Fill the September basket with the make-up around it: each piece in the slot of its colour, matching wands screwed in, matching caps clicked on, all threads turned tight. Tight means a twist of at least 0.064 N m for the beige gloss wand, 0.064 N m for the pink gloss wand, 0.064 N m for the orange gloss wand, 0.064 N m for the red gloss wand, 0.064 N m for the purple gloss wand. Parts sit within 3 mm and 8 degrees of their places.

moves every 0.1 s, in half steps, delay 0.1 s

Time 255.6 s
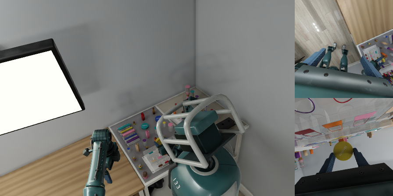C538 R479790499452531582413500450057e535727505 L432722402500600501518499598110e436680327

hold
hold
R499500502
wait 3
R501504498501502502500
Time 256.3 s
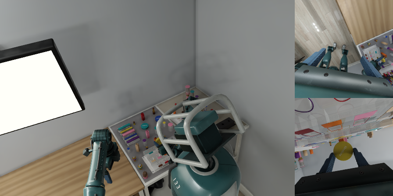C538 R479790499453531582413500450057e535727505 L432722402500600501518499598110e436680327

R502510493
R502514493
R501518498
R500520500
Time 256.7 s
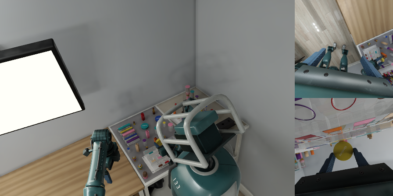C538 R479792498453530583413500451057e534730504 L432722402500600501518499598110e436680327

R500520500
R500520500
R500520500
R500516500
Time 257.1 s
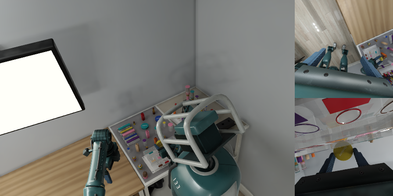C538 R479797498453530583413500451057e533733503 L432722402500600501518499598110e436680327

R500512500
hold
hold
R500500500502500499500
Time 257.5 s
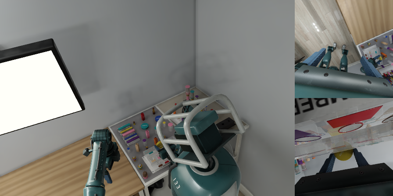C538 R479798498453530583413499451057e533734503 L432722402500600501518499598110e436680327

hold
hold
R500500500500500500510
R500500500500500500507
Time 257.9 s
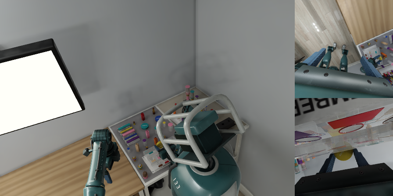C538 R479798498453530583413500451058e533734503 L432722402500600501518499598110e436680327

hold
hold
hold
hold
R500470500
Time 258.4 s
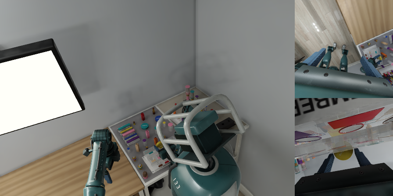C538 R479798498453530583413500451064e533734503 L432722402500600501518499598110e436680327

R501440504498502501500
R505432522491518497500
R507444542481536491509
R510474560467556489500
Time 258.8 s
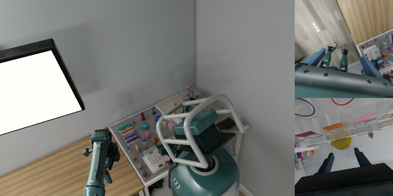C538 R480787501461535585409499459064e535724506 L432722402500600501518499598110e436680327

R513502571457570490500
R516518574453576496500
R516522573450580501500
R513524571450582507500
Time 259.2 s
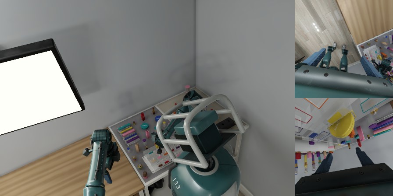C538 R483787517506562579400499509073e535717507 L432722402500600501518499598110e436680327

R508524567450580515500
R506522567455580524500
R501520566459580529500
R498520570462582534500
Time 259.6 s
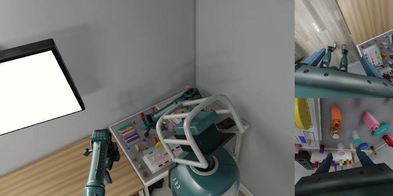C538 R485792532532586540423499563073e535714508 L432722402500600501518499598110e436680327

R492518571468582539500
R489516574477580542500
R488516577485580546500
R487518579492580549500
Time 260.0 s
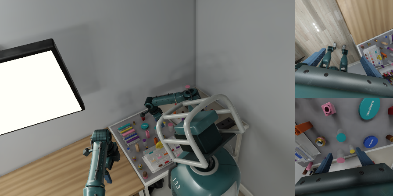C538 R483796547517598505472500596073e534716507 L432722402500600501518499598110e436680327

R488522585498582549500
R487530588504580549500e497510497
R489536587512576545500
R493536565512556532500
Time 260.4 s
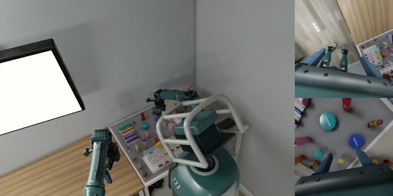C538 R480801565482598505531500595073e532720507 L432722402500600501518499598110e436680327

R499538538507532517500
R501528516504514507500
R499512504
hold
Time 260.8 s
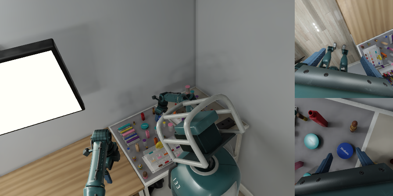C538 R480808572473595515551501586073e531724506 L432722402500600501518499598110e436680327

hold
hold
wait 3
R499500498
hold
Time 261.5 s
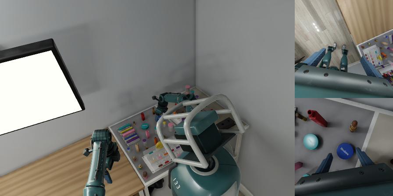C538 R480808572473595515550501586073e531724506 L432722402500600501518499598110e436680327

hold
hold
R506510500
R513520500499500498495
R509522501
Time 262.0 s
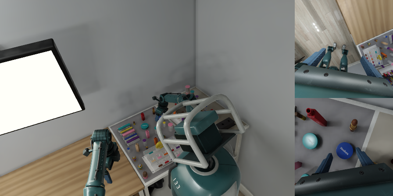C538 R481810572474595515550500586070e531725506 L432722402500600501518499598110e436680327

R502520499500502500495
R499518498
R500516500500500500495
R500510500
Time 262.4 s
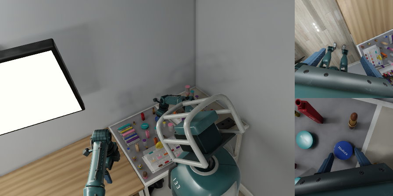C538 R481813572474595515551500586060e529728505 L432722402500600501518499598110e436680327

R500504500500500500495
hold
R501500502500500500495
hold
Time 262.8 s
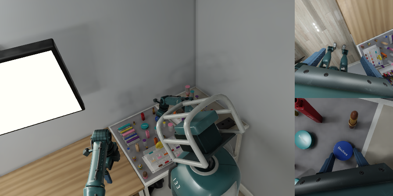C538 R482814572474595515551500586057e528728505 L432722402500600501518499598110e436680327

R498500499500500500495
hold
hold
R505474490498490494500
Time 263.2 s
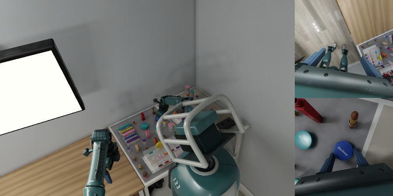C538 R481814572474595515551500586057e528728505 L432722402500600501518499598110e436680327

R508448477494476487500
R514430458491458478500
R519430440491442469500
R528444433492432461500
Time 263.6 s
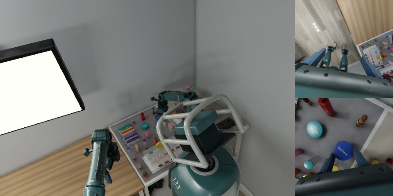C538 R484801564486599505525499597057e534717507 L432722402500600501518499598110e436680327

R529464431495426456500
R527474431502424453500
R528478433509424453500
R527478437514424456500
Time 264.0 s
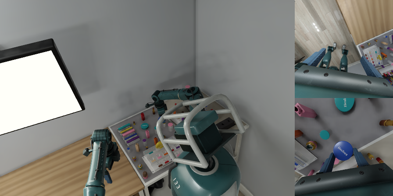C538 R490795550517598507470499596057e538711508 L432722402500600501518499598110e436680327

R526478440519426459500
R522478443526426463500
R519478444532424467500
R516482443535424471500
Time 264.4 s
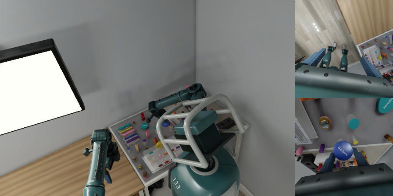C538 R494790537532586539424499565057e542706507 L432722402500600501518499598110e436680327

R512488444539426476500
R510492445543426483500
R506494446545426488500
R503494443544426495500
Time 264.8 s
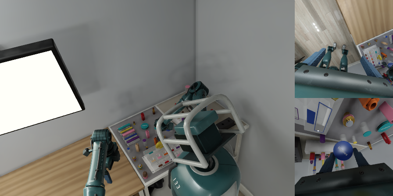C538 R496787525512565575401500516057e543704507 L432722402500600501518499598110e436680327

R500496437544424501500
R497496436544426507500
R496498439541430512500
R496508453529450512500
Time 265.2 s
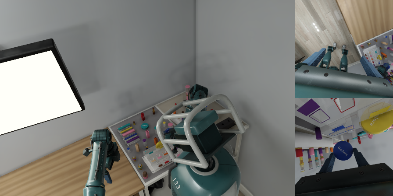C538 R496787512466538586407500463057e543711507 L432722402500600501518499598110e436680327

R498518471515470508500
R496516489
R498506499502496501500
hold
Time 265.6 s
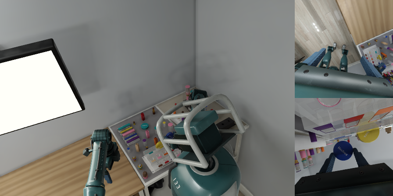C538 R496790508453531583413499451057e543716507 L432722402500600501518499598110e436680327

hold
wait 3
R499500502
hold
hold
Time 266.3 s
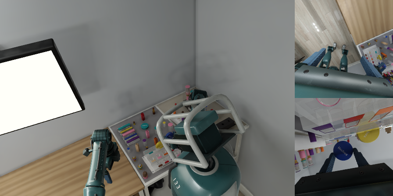C538 R496790508453531583413500451057e543716507 L432722402500600501518499598110e436680327

hold
R499502498500502500500
R501508498
R501514498
R502518499
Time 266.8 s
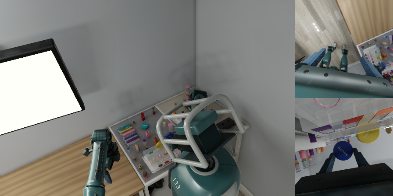C538 R496791508454531583413499451057e543718506 L432722402500600501518499598110e436680327

R500520500
R500522500
R499522498
R499520498
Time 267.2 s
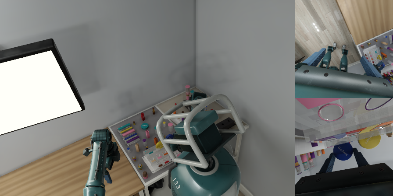C538 R496795508454531583413500451057e542722506 L432722402500600501518499598110e436680327

R500516500
R500512500
R500506500499500498500
hold
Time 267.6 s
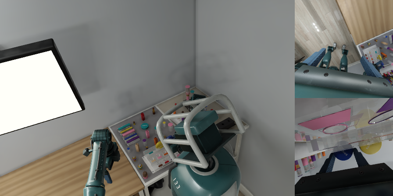C538 R496798508453531583413500451057e542724505 L432722402500600501518499598110e436680327

hold
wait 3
R501500498
hold
hold
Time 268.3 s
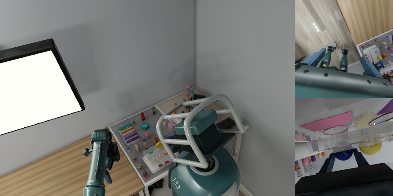C538 R496798508454531583413500451057e542724505 L432722402500600501518499598110e436680327

hold
R500500500500500500510
R500500500500500500507
hold
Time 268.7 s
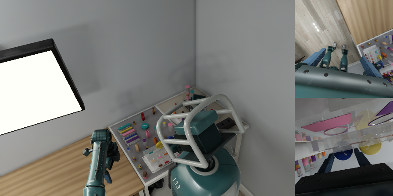C538 R496798508454531583413500451064e542724505 L432722402500600501518499598110e436680327

hold
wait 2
R500474500
R501446502500502500500
R495430512493510498500
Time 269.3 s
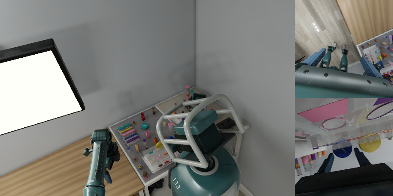C538 R496793508454531583412500452064e543719506 L432722402500600501518499598110e436680327

R488434522485522492509
R478460538474540489500
R473492548460556487500
R468512554453564489500
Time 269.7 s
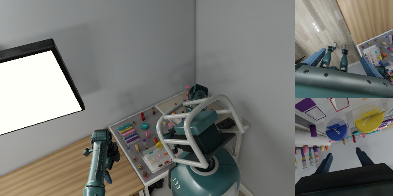C538 R492784515480549585403500477073e543707507 L432722402500600501518499598110e436680327

R467522550448566495500
R464526547448566501500
R461526543450564507500
R458524542450566515500
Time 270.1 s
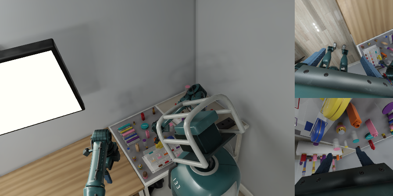C538 R484789527516577562403500525073e539710508 L432722402500600501518499598110e436680327

R457522543451566519500
R453520544455566524500
R451520544459564529500e462526499
R448520547464566534500e463522497
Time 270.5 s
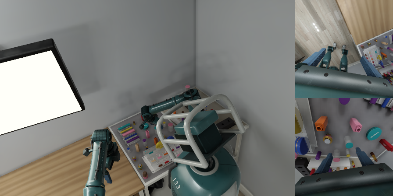C538 R475794536521595523426500567073e532717507 L432722402500600501518499598110e436681327

R442516551468566539500e461526495
R442520551473566542500e466532492
R441522554478566544500
R442532557485566546500
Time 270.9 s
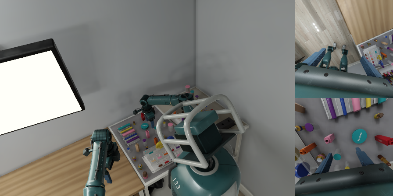C538 R462797547495600498466500594073e524724506 L432722402500600501518499598110e436680327

R447542558491562545500
R463548543495546533500
R480544525500526519500
R493528511502512508500
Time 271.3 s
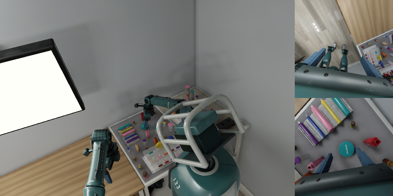C538 R453806556470595499499501600073e518731503 L432722402500600501518499598110e436680327

R499512504
hold
hold
hold
R505508503
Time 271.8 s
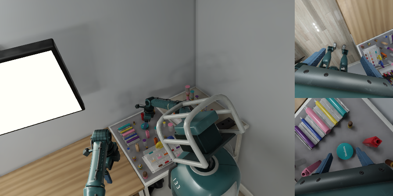C538 R453808556469595500501500600073e518732503 L432722402500600501518499598110e436680327

R510518505499500498495
R507522504
R502520501499500498495
R500518500
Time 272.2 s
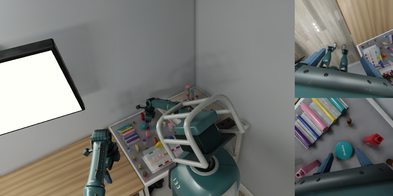C538 R455811557470595500501500600065e515734501 L432722402500600501518499598110e436680327

R500516500500500500495
R500510500
R500504500500500500495
hold
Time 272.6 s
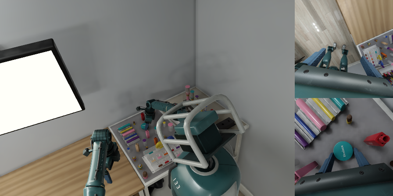C538 R455814557470595500501500600058e513736500 L432722402500600501518499598110e436680327

R500500500502500499495
hold
R500500500500500500495
hold
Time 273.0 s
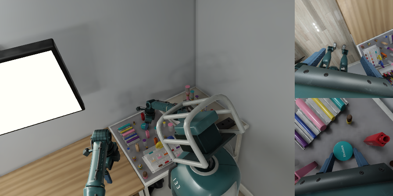C538 R454814557470595500501500600057e514735500 L432722402500600501518499598110e436680327

R500500500
R502496499
R503474491500492494500
R506448477500482487500
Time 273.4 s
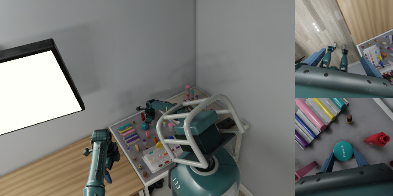C538 R455813557470596500500500600057e515734501 L432722402500600501518499598110e436680327

R511420459503466476500
R518402442505454467500
R521410431511444461500
R523428426516438457500
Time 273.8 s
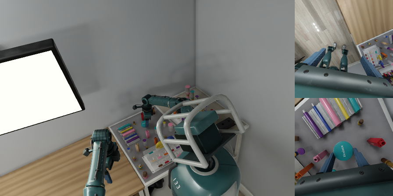C538 R457796547489599498474499597057e523724506 L432722402500600501518499598110e436680327

R523454424522434456500
R521474425528432456500
R517486424535430458500
R515490426539430465500
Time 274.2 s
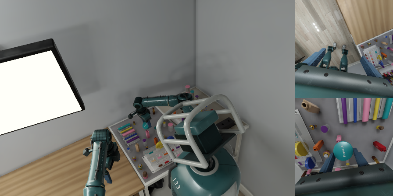C538 R462787531518596519431499573057e524721506 L432722402500600501518499598110e436680327

R511492428543430470500
R509494428545430476500
R505494427549432483500
R503492426551432491500
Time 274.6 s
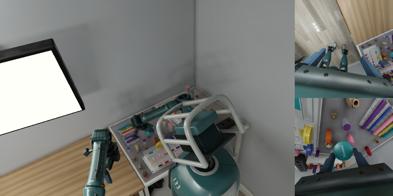C538 R464785516517579558404500529057e523724506 L432722402500600501518499598110e436680327

R498490425551430497500e489520493
R496492424551430503500
R493502423551434510500
R494514425546438515500
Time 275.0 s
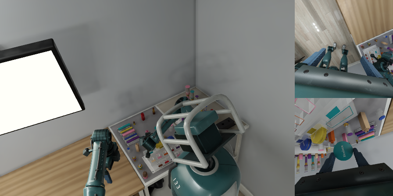C538 R463784499481551584402500478057e521730504 L432722402500600501518499598110e436680327

R495524443531454513500
R498530465517472509500
R498522486508488506500
hold
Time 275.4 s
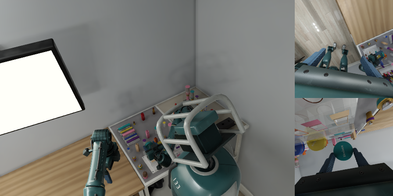C538 R462789488453531583413500451057e520737501 L432722402500600501518499598110e436680327

hold
hold
hold
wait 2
R499504502499502498500
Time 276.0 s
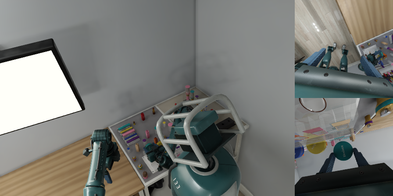C538 R462789488453531582413500450057e520737501 L432722402500600501518499598110e436680327

R497510505
R499516504
R501518502
R500520500
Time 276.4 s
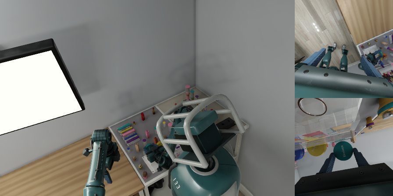C538 R462792489453531583413500451057e520738500 L432722402500600501518499598110e436680327

R499522498
R500522500
R500520500
R500516500
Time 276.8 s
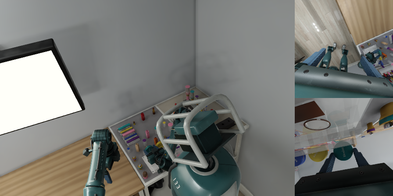C538 R462797489454531583413500451057e519741499 L432722402500600501518499598110e436680327

R500510500
R500506500
R500502500
hold
